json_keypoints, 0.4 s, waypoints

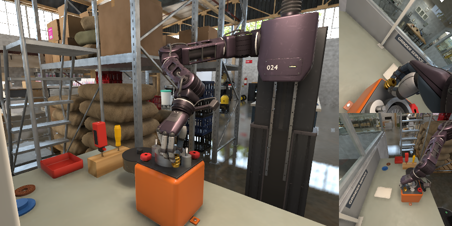R 536 -173 212, 0 0 -100, 100 0 0, 13, tips 13 27 104, 20 56 106, 5 50 104, -8 34 48, -18 35 43. Base. Camera 900 92 409, -78 -60 -18, -61 79 0
{"arm": {"points": [535.5, -172.7, 331.9, 519.4, -172.8, 211.9, 552.1, -172.8, 212.0], "thumb": [12.8, 27.5, 104.1], "index": [20.3, 55.5, 105.9], "middle": [5.2, 50.0, 104.4], "ring": [-8.1, 34.3, 48.0], "little": [-18.1, 34.5, 43.3]}, "base": [0.0, 0.0, 0.000]}

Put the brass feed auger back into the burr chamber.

{"arm": {"points": [505.4, -208.3, 362.8, 495.3, -208.9, 242.8, 515.3, -208.7, 242.8], "thumb": [14.8, 46.4, 97.1], "index": [18.4, 40.4, 100.9], "middle": [5.2, 44.8, 102.3], "ring": [-8.2, 34.5, 47.7], "little": [-17.9, 34.7, 42.8]}, "base": [-0.1, -0.6, 0.000]}
